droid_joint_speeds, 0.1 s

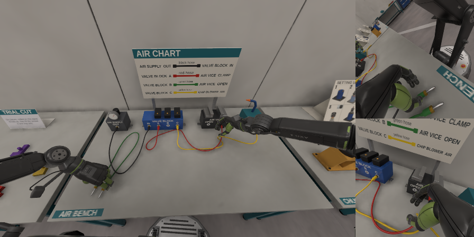R joints 98 56 -124 101 -114 20 -114, 530 -203 119, -3 42 -91, 100 8 1, 28, tips 15 25 124, 24 68 125, 7 68 125, -10 40 66, -22 39 59. L joints -1 90 -35 112 117 -53 -95, 255 350 41, -1 4 -100, 12 99 4, 28, tips 15 -25 124, 24 -68 125, 7 -68 125, -10 -41 66, -21 -40 59. Torso joints 457. Base. Camera 104 5 629, 71 4 -70, 5 -100 0

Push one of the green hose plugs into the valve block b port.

[0.00, 0.00, 0.00, 0.00, 0.00, 0.00, 0.00, 0.71, 0.000, 0.000, 0.000, 0.000, 0.000, 0.000, 0.000, 0.000, 0.000, 0.000, 0.000, 0.000, 0.000, 0.000, 0.000, -0.03, -0.20, -0.04, -0.20, -0.12, -0.03, -0.09, 0.71, 0.000, 0.000, 0.000, 0.000, 0.000, 0.000, 0.000, 0.000, 0.000, 0.000, 0.000, 0.000, 0.000, 0.000, 0.000, 0.000, 0.000, 0.000, 0.00]
